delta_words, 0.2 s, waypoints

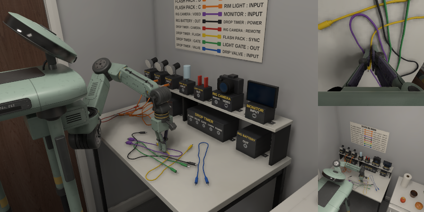R -14 606 1008, 0 100 -1, -79 0 -61, 3. Base. Camera 630, -2 37 93, 100 6 0

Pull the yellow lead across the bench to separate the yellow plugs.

R up 2 near 1 cw 1 close 3 B500500500
